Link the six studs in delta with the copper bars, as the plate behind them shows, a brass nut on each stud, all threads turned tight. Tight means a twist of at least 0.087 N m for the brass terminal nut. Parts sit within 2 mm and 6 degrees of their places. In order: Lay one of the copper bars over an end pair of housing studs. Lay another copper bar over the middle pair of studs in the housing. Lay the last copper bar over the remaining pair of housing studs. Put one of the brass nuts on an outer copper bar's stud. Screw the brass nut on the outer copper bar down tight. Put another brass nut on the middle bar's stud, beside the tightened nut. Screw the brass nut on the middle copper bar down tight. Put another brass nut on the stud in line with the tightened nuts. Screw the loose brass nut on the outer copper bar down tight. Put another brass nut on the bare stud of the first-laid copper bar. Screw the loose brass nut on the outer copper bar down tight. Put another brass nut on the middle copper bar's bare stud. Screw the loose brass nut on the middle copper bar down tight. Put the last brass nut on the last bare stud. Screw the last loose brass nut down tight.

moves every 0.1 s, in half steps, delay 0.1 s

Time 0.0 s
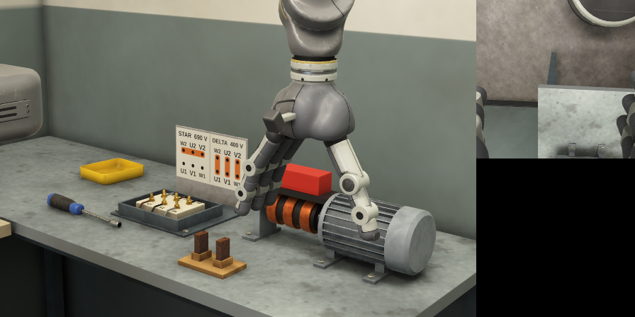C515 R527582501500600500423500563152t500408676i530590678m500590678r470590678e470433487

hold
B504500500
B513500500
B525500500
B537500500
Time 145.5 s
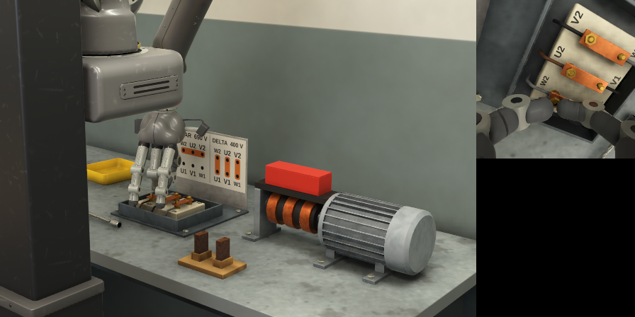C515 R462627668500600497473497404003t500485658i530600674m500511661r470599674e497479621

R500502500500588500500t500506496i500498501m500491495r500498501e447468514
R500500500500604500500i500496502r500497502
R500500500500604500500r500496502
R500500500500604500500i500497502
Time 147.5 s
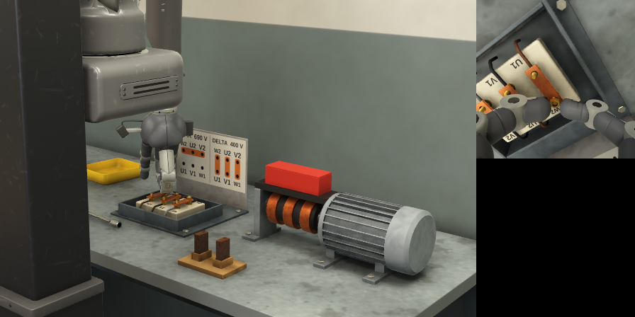C515 R462627669499600503473497596009t500483658i530611668m500515661r470612667e467467627

R500500500500398500500i500511491r500509492
R500500500500392500500r500505496
R500500500500392500500
R501500499500394500500
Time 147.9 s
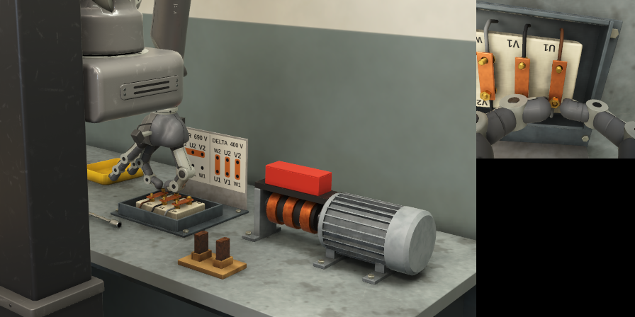C515 R461627669498600501413497549009t500483658i530623658m500515661r470624657e476469626

R501500499500394500500i500501499
R500500500500394500500
R500500500500394500500
R500500500500396500500t500501500m500499500
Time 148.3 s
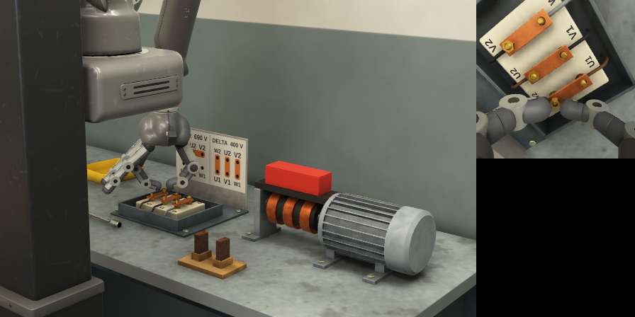C515 R462627668497600499405497469009t500483658i530624657m500515661r470625657e486473624

R500500500500416500500t500505500m500494500
R500500500500446500500
R500500500500498500500t500505500m500494499
R500500500500560500500t500500499m500498498
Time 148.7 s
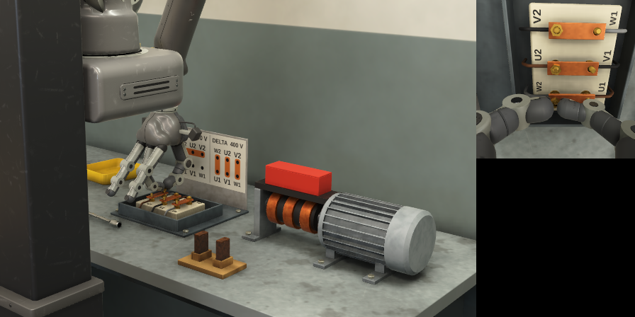C515 R462627668498600498434497425003t500486658i530624657m500512661r470625657e491476623

R500500500500594500500t500502498i500498502m500495497r500499501
R500500500500604500500t500504497i500494505m500491495r500495505
R500500500500604500500t500505497i500493506m500490495r500492507
R500500500500606500500i500492506r500492507
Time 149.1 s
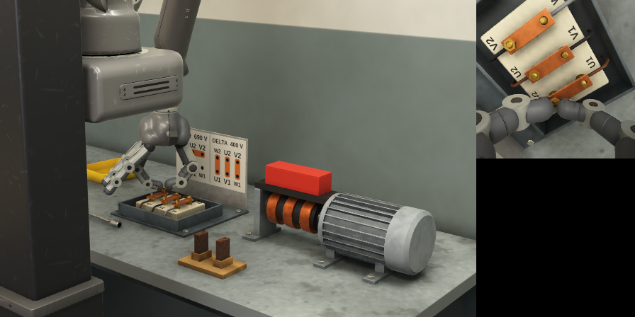C515 R461627668497600500401497486003t500485658i530621660m500511661r470622660e486473624

R500500500500608500500i500492506r500492506
R500500500500608500500i500492506r500492506
R500500500500606500500i500492505r500493505
R500500500500606500500t500505496i500492505r500493505
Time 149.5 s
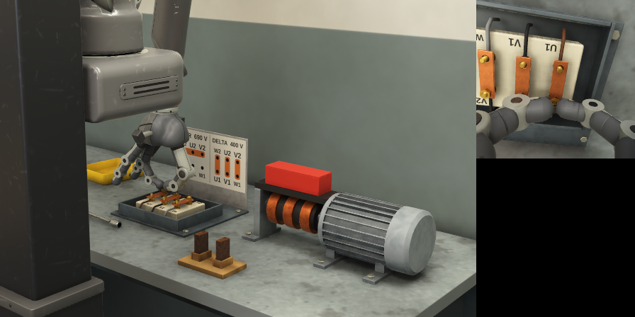C515 R461627669498600502423497564002t500485658i530611667m500511661r470612668e477469626

R500500500500594500500t500503498i500498501m500495497r500498501
R500500500500564500500t500501500i500504498m500499500r500503498
R501500499500512500500t500499500i500506497m500501500
R501500499500446500500t500497500m500503500
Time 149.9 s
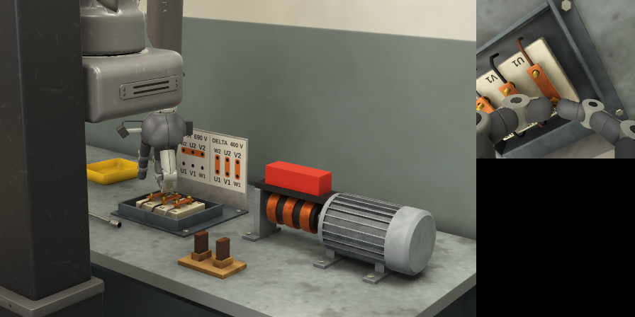C515 R462627669499600503471497596003t500485658i530610668m500511661r470608670e468468627

R501500499500402500500t500496500i500501499m500504500r500503498
R500500500500388500500t500498500
R500500500500388500500i500505496r500506495e544512493
R500500500500388500500i500509493m500501499
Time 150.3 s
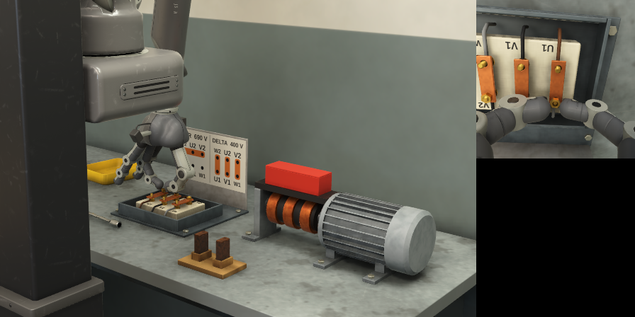C515 R462627668498600501415497553009t500482658i530612667m500515661r470612667e476469626

R500500500500390500500i500509493m500500499
R500500500500392500500t500501500i500507494
R500500500500394500500r500506495
R500500500500398500500i500503498r500513489
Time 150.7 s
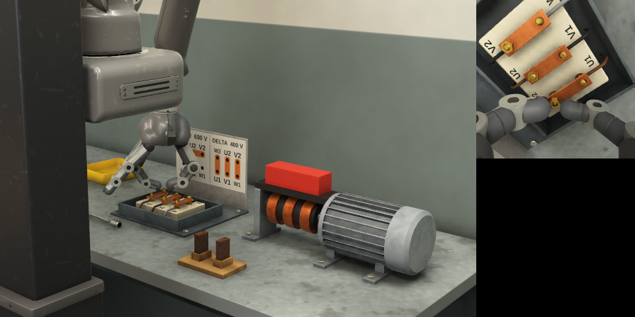C515 R461627668497600499405497470009t500483658i530622659m500515660r470613667e485473624

R500500500500406500500t500505500m500495500r500512490
R500500500500430500500i500501499
R500500500500468500500t500505500m500495500
R500500500500528500500t500500499m500499499
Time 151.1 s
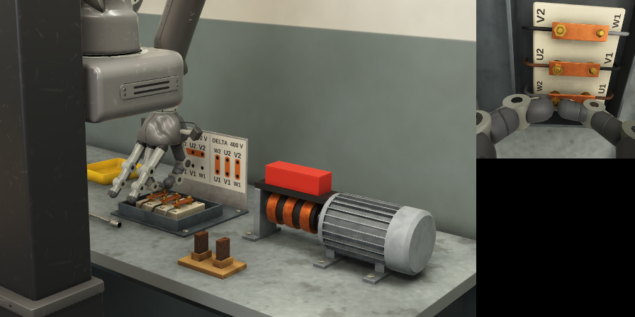C515 R462627668498600498439497421003t500486659i530624657m500512661r470623659e491476623

R499500499500580500500t500501498i500498501m500495497r500501499
R499500499500600500500t500503496i500493506m500492495r500497503
R500500500500602500500t500505496i500492506m500491495r500492506
R500500500500604500500i500492506r500490508
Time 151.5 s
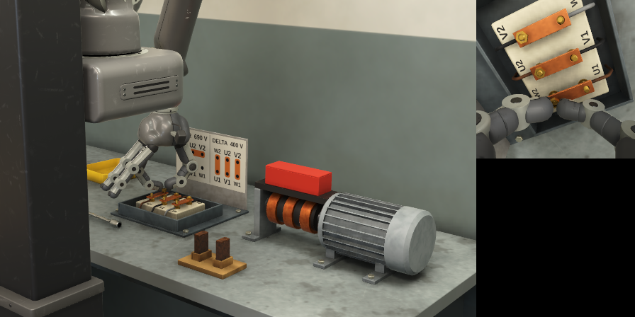C515 R461627668497600499405497467003t500485658i530620660m500511660r470621660e487474624

R500498500500606500500t500506497i500492506r500492506
R500500500500606500500i500492505r500492505
R501500499500610500500i500492505r500493505
R501500499500612500500i500492505r500492505
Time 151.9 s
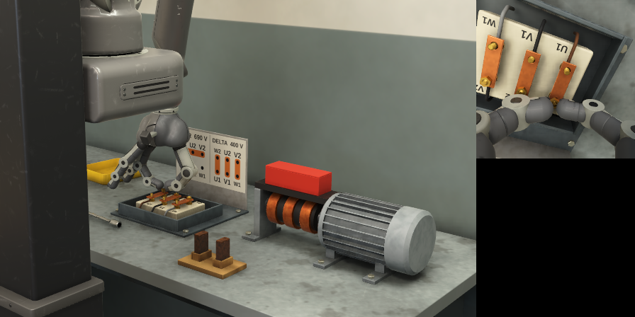C515 R461627669497600501412497548003t500485658i530610667m500511660r470609669e479470625

R500500500500610500500i500493504r500493504
R500500500500590500500t500503499i500499501m500496498r500499501
R500500500500560500500t500499500i500504497m500500501r500505497
R500500500500530500500t500498500i500505497m500502500
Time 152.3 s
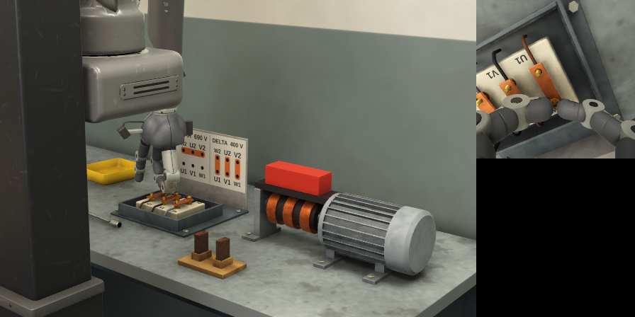C515 R462627669499600503473497596003t500485658i530606670m500511660r470607671e468468627

Rt500497500m500503500
Rt500498500i500503499m500503500r500501499
Ri500509494m500502500r500514490
Ri500511492r500513490
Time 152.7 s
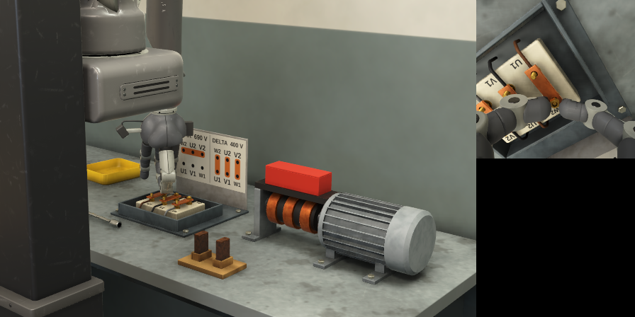C515 R462627669499600503477497597008t500483658i530610668m500514661r470604673e467468627

R500498500500470500500i500511492r500512491
R500498500500424500500i500508494r500511491
R501500499500398500500r500509493
R501500499500392500500i500502498
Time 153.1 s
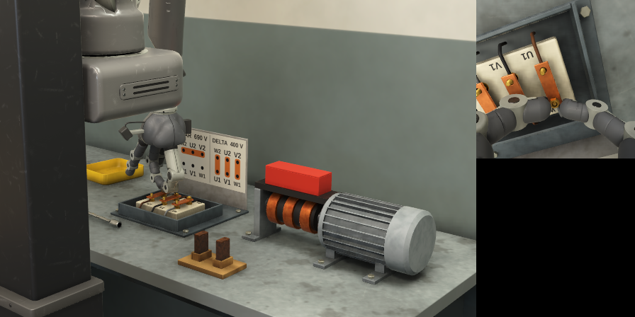C515 R461627669498600502442497581008t500483658i530623659m500514660r470621660e471468627

R500500500500392500500r500502498
R500500500500390500500
R501500499500392500500
R501500499500394500500r500503497
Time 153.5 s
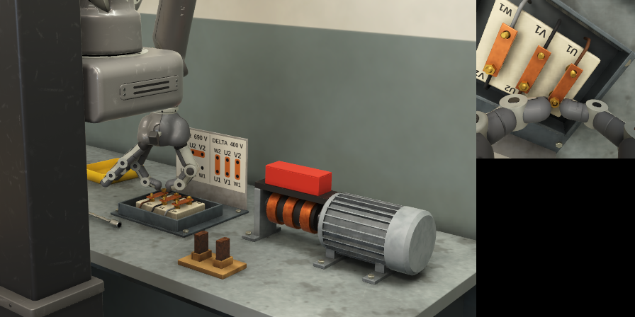C515 R462627668497600500400497509008t500483658i530624657m500514660r470622659e482471625

R499500499500396500500
R500500500500400500500
R501500501500412500500t500505500m500494500r500502498
R500500500500436500500
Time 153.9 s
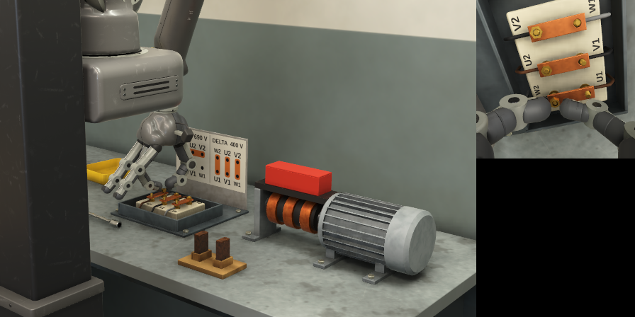C515 R462627668498600498423497436008t500483658i530624657m500514660r470622659e489475623

R500500500500478500500t500505500m500494500
R500500500500540500500t500500499m500498499r500503497
R500502500500586500500t500502498i500499501m500495497r500502498
R500502500500602500500t500504497i500493506m500492495r500499501
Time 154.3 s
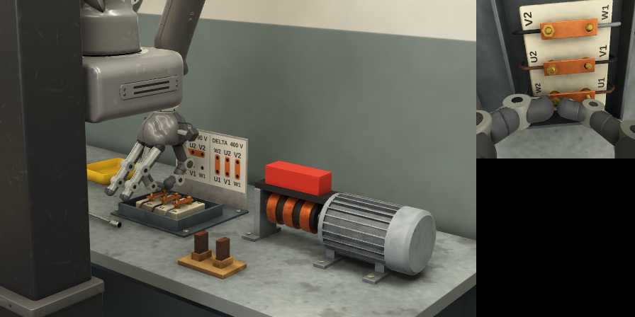C515 R462627668498600498421497439002t500486659i530624657m500511661r470621660e490475623

R500500500500606500500t500505496m500490494r500495504
R500500500500606500500i500492506r500493506
R500500500500604500500i500492506r500492506
R500500500500606500500i500492506r500493505
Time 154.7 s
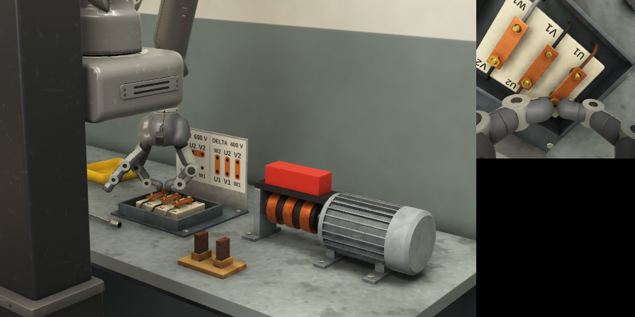C515 R461627668497600500401497516002t500485658i530616664m500511661r470615665e483472625

R500500500500608500500i500492505r500496503
R500500500500608500500t500506497i500492505r500499501
R500500500500606500500t500505498m500492496
R500500500500580500500t500502499i500501500m500497498
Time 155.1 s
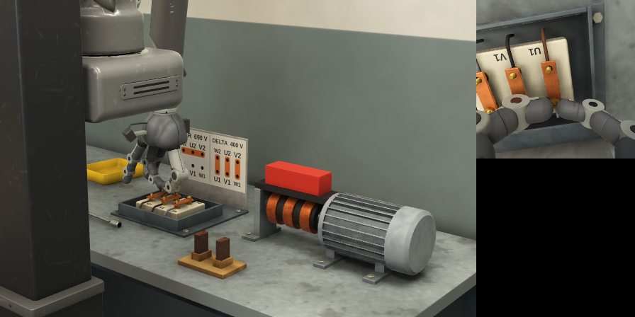C515 R462627669499600502455497589002t500485658i530606671m500511661r470608670e471468627

R500500500500544500500t500499500i500505497m500501500
R500500500500480500500t500498500m500502500
R500500500500418500500t500497500m500503500
R501500499500392500500i500503498m500504500r500502499
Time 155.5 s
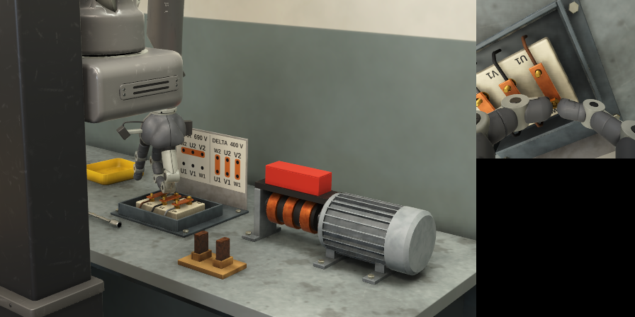C515 R461627669499600502455497589005t500484658i530610668m500512661r470608670e469468627

R501500499500388500500t500499500i500508494r500509493
R500500500500390500500i500510492m500501500r500508494
R500500500500394500500i500510492r500506496
R500500500500396500500m500500499r500512490
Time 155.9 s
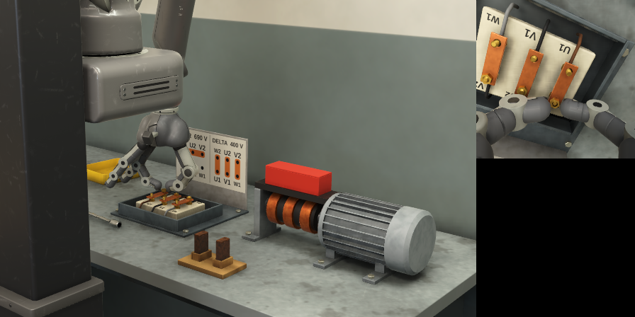C515 R461627669497600501403497524009t500483658i530619662m500515661r470613667e480471625

R501500499500398500500i500504497r500509492
R500500500500398500500i500502498r500508493
R500500500500398500500i500501499
R500500500500412500500t500505500i500501499m500495500e531518493
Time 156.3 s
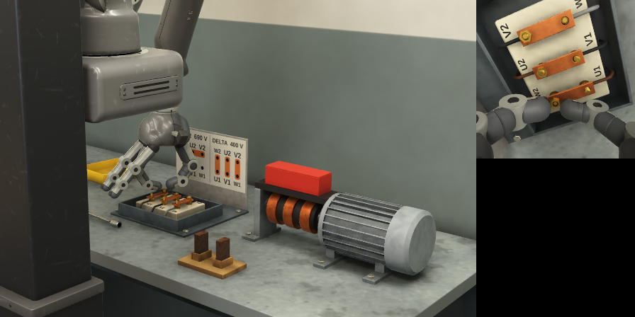C515 R461627668498600498416497446009t500483658i530624658m500515660r470623658e489474623

R500500500500440500500
R500500500500486500500t500505500m500495500e492496503
R499500499500548500500t500501500m500500499e469482507
R499500499500590500500t500501498i500499501m500496497r500499501
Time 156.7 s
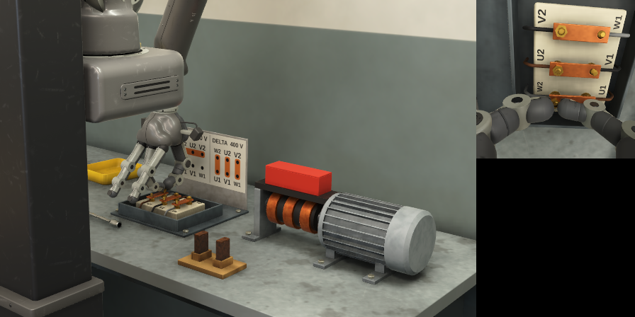C515 R462627668498600498434497425003t500486659i530625657m500512661r470625657e492476623

R500500500500604500500t500503497i500494505m500494496r500494505
R500500500500606500500t500505496i500493506m500492496r500493506
R500498500500606500500i500492506r500492506
R500498500500606500500i500492506m500492496r500492506
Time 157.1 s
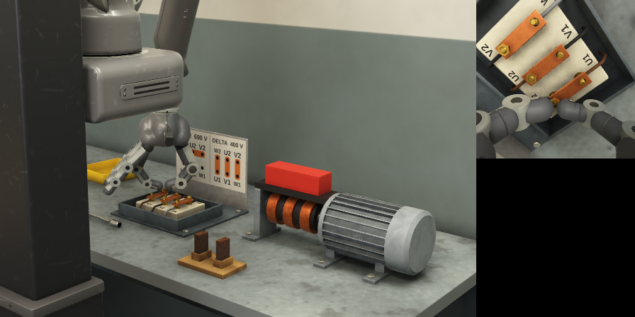C515 R461627668497600500400497496003t500485658i530619662m500512660r470619662e484473624

R500500500500608500500t500506497i500492506r500492506
R500500500500610500500i500492505r500492505
R500498500500610500500i500492505r500492505
R500500500500606500500t500504497i500495503m500494497r500495503
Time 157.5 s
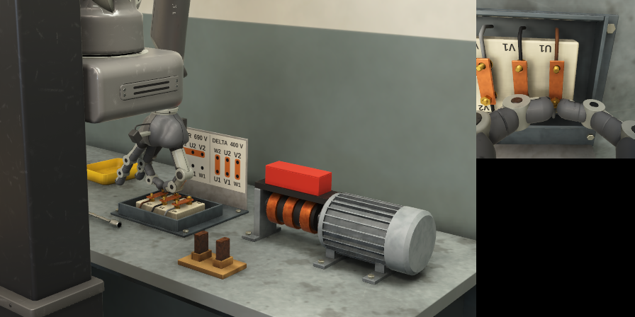C515 R462627669498600502431497572003t500486658i530609669m500512660r470609669e475469626

R500500500500578500500t500501499i500502499m500498499r500502499
R500498500501546499500t500499500i500505497m500501500r500505497
R500500500501520499500t500498500m500502500
R500500500500504500500t500497500m500503500
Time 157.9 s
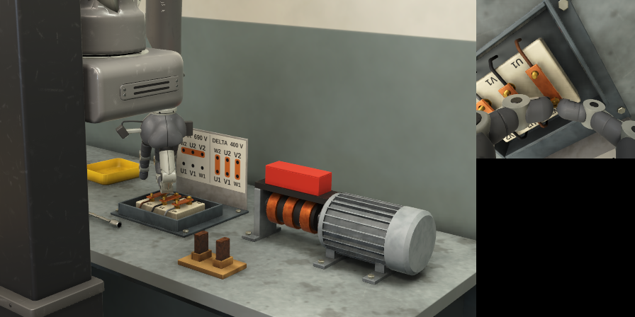C515 R462627669500600503477497597004t500485658i530610668m500512660r470610668e466467627

Rt500498500i500503498r500503498
Ri500508494r500508494
R500500500500492500500i500510493r500510492
R500500500500452500500i500509493r500509493
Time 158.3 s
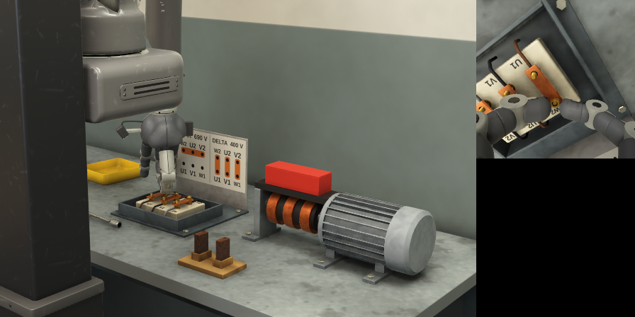C515 R462627669499600503476497597008t500483658i530616664m500514660r470616664e467468627

R501500499500410500500i500506495r500506495
R501500499500392500500r500504497
R500500500500390500500i500505496
R500500500500390500500r500501499e544512493
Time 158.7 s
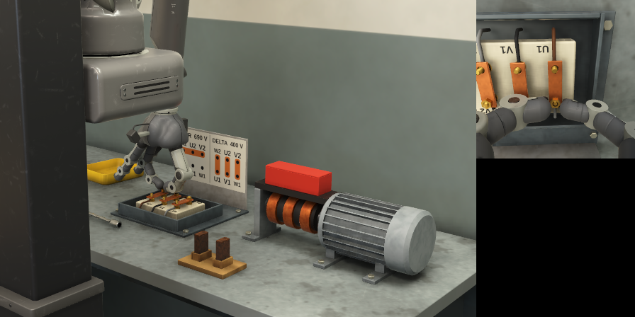C515 R462627668498600502420497560008t500483658i530621660m500515660r470624657e474469626

R500500500500390500500i500503498
R499500499500392500500
R501500499500394500500r500503497
R501500499500398500500
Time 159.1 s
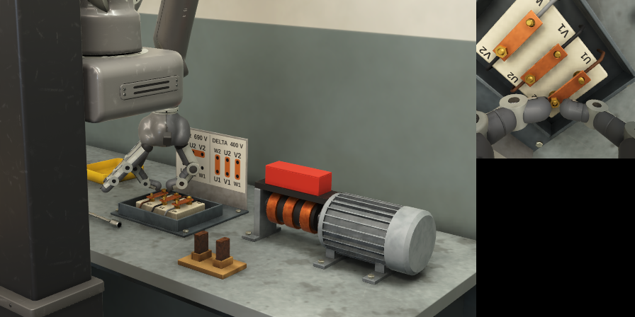C515 R461627668497600500402497479008t500483658i530624657m500515660r470621660e484472624

R500500500500400500500t500502500m500498500r500503497
R500500500500420500500t500505500m500495500
R500500500500450500500
R500498500500504500500t500505500m500495500
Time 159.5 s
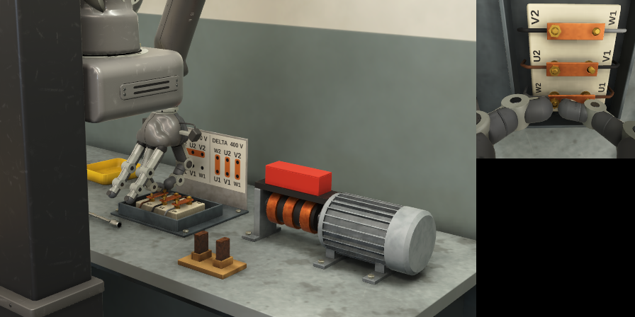C515 R462627668498600498439497421003t500486659i530623658m500512661r470621661e491476623

R500500500500564500500t500500499m500498499
R499500499500596500500t500502497i500499501m500495496r500502498
R500500500500604500500t500504496i500495504m500492494r500498502
R500500500500604500500t500505496i500491507m500491494r500494505
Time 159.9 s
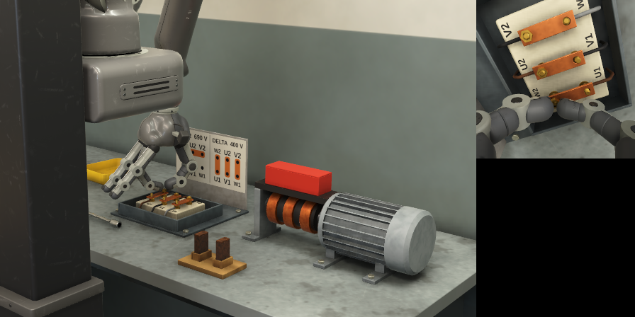C515 R461627668497600499408497462003t500485658i530623659m500511660r470620661e488474624

R500500500500606500500t500506497i500492506m500491495r500493506
R500498500500608500500i500492506r500492506
R500498500500608500500i500492505r500494504
R500500500500608500500i500492505r500495503
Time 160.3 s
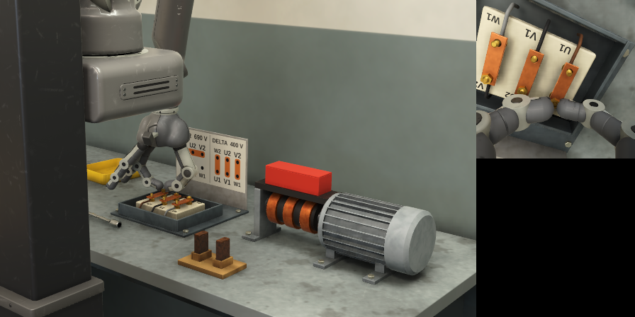C515 R461627668497600501410497543003t500486658i530612667m500512660r470612668e479470625

R500500500500610500500i500492505r500496502
R501500501500598500500t500503498i500497502m500494497r500499501
R501500501500568500500t500501500i500503498m500499500r500502499
R500500500500520500500t500499500i500505497m500501500r500502499
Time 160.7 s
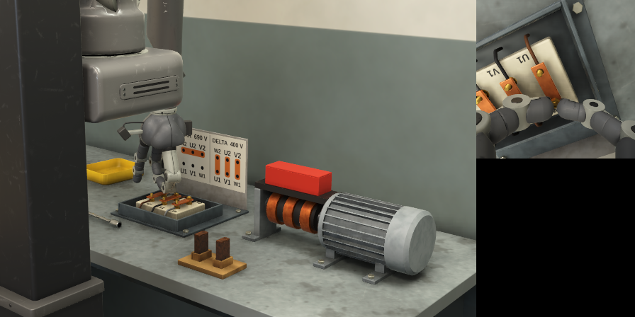C515 R462627669499600503466497594003t500486658i530605671m500512660r470609670e469468627

R500500500500452500500t500497500m500503500
R500500500500404500500
R501500499500390500500i500502499m500503500r500503498
R501500499500388500500i500508494r500509493
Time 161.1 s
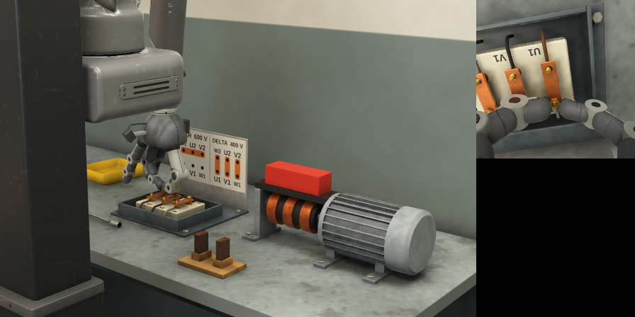C515 R461627669498600502430497571007t500483658i530610669m500514660r470608670e472468627

R500500500500388500500i500511492r500509493
R500500500500390500500i500510492
R500500500500392500500i500507494r500506495
R499500499500394500500i500503497r500513489
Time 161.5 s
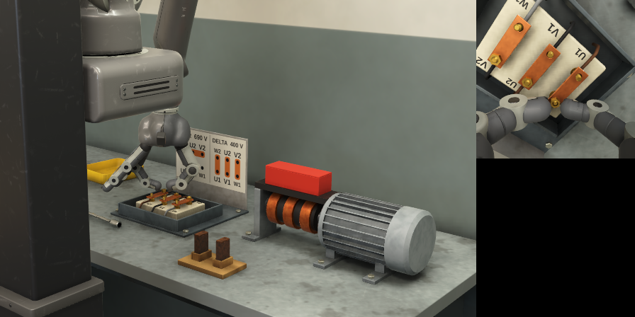C515 R462627668497600500402497483009t500483658i530620661m500515661r470613667e485473624

R500500500500396500500i500505496m500499500r500511491
R500500500500402500500t500504500m500495500r500510492
R500500500500428500500t500505500m500494500
R500500500500464500500t500505500m500494500
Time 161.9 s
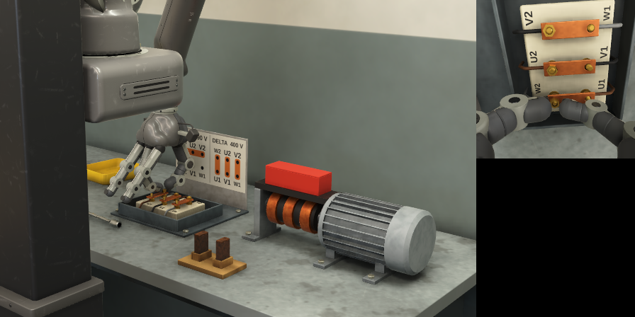C515 R461627668498600498433497426005t500484658i530624658m500513661r470623658e490475623

R500500500500522500500t500501500m500498500
R500500500500576500500t500501498i500499501m500496497r500499501
R500500500500600500500t500503497i500495504m500493495r500495504
R500500500500602500500t500505496i500493506m500490494r500493506
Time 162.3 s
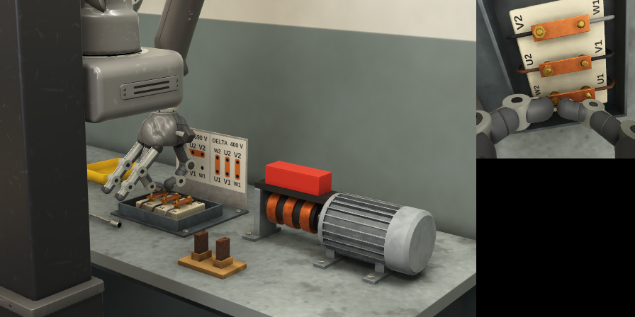C515 R461627668497600499410497457003t500485658i530623658m500511661r470623658e488474624

R500500500500602500500i500493506r500492506
R500500500500606500500i500492506r500492506
R500500500500608500500t500506497i500492506r500492506
R500500500500608500500i500492506r500492505
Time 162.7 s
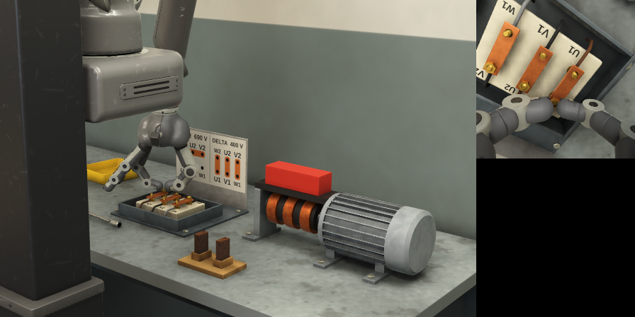C515 R461628668497600501404497526002t500485658i530615665m500511661r470614665e482471625

R500500500500610500500i500492505r500492505
R500500500500612500500i500493504r500492505
R500500500500594500500t500503498i500499500m500495497r500499501
R500500500500562500500t500499500i500506497m500499500r500504497
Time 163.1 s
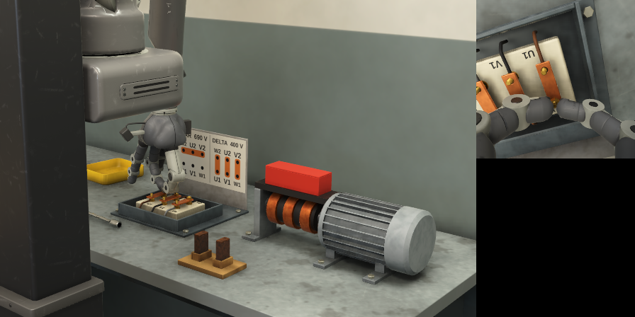C515 R462628669499600502456497590002t500485658i530605671m500511661r470605671e471468627

R500500500500532500500t500498500m500502500
R500500500500512500500t500497500m500503500
Rm500504500r500502499
Rt500499500i500506495r500508495
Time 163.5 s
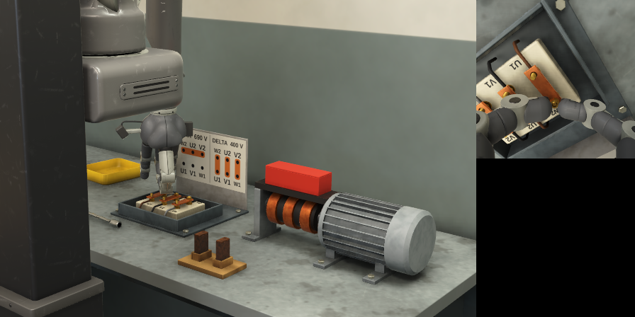C515 R462628669499600503478497597006t500483658i530612668m500513661r470609668e467468627

Ri500509493r500510493
R501498499500472500500i500510492r500510492
R501498499500428500500i500507494m500500499r500508494
R501500499500398500500i500504496r500505496
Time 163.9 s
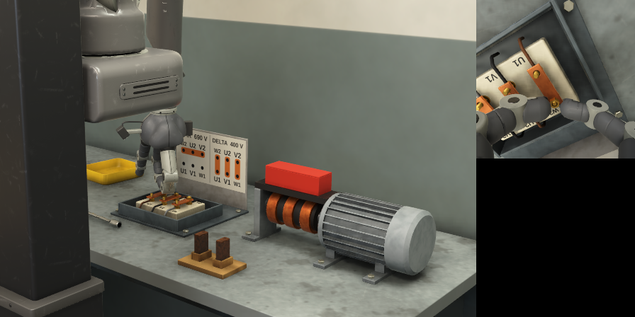C515 R462627669499600503461497592009t500483658i530621660m500515661r470620661e468468627

R500500500500390500500i500503497r500503498
R500500500500390500500r500501499
R500500500500390500500
R500500500500392500500r500501499
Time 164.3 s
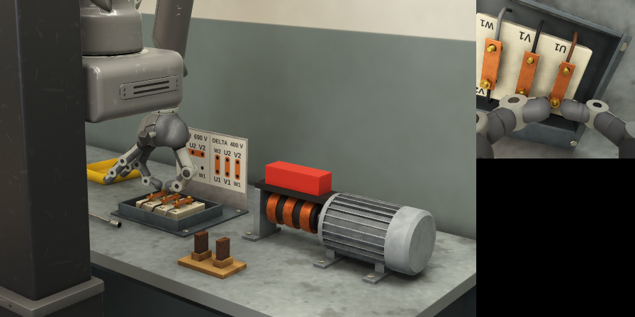C515 R461627668497600501405497531009t500483658i530624657m500515660r470623658e479470625

R500500500500394500500r500503497
R500502497500396500500
R501500499500398500500
R500500500500408500500t500505499m500495500r500502498
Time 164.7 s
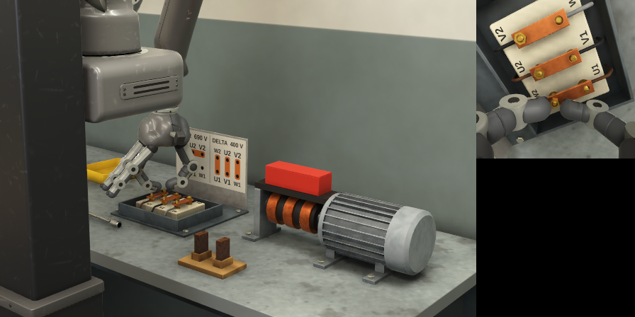C515 R462627668498600499413497451009t500483658i530624657m500515660r470622659e488474624

R500500500500434500500
R500500500500474500500t500505500m500495500
R500500500500536500500t500499500m500499500
R500500500500584500500t500501498i500499501m500496497r500502498
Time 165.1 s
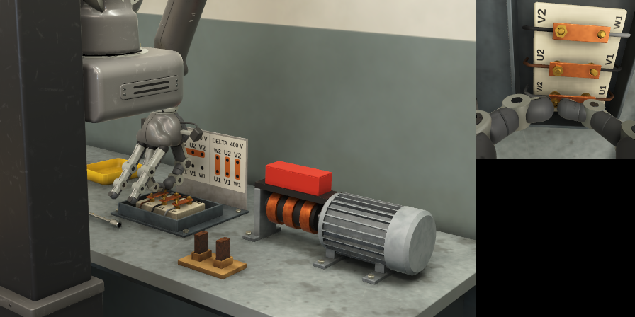C515 R462627668498600498435497424003t500486658i530624657m500512661r470622660e492476623

R500500500500598500500t500503497i500494505m500493495r500499501
R499500501500600500500t500505497i500493506m500491495r500494505
R500498500500604500500i500492506r500492506
R500498500500604500500i500492506r500491507
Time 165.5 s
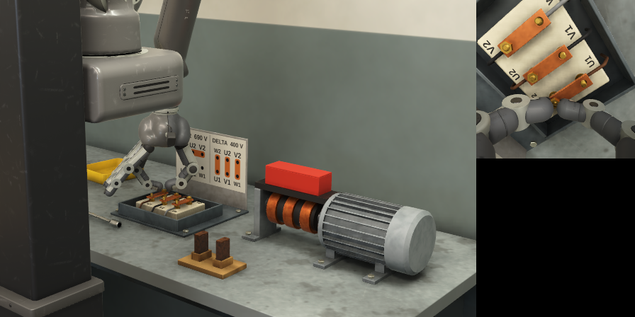C515 R461628668497600500400497501003t500485658i530618663m500511660r470616664e484472625

R500498500500606500500t500506497i500492506m500491495r500493505
R500498500500608500500i500492505r500494504
R500500500500610500500i500492505
R500500500500610500500t500505497i500493504r500497502
